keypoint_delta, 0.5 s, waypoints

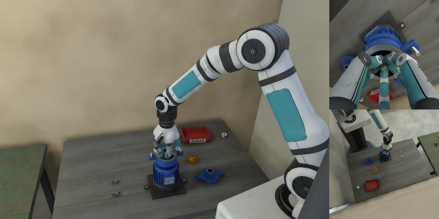R 12 710 821, 0 100 1, -23 -1 97, 12, tips 0 -13 147, 13 -5 148, 9 11 148, -8 12 148, -15 -4 147. Base. Camera 890, 0 52 86, 100 -1 0

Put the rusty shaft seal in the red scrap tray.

R500481500511501459492500539t500541459i451516435m470458435r531458435l549516437 B500500500
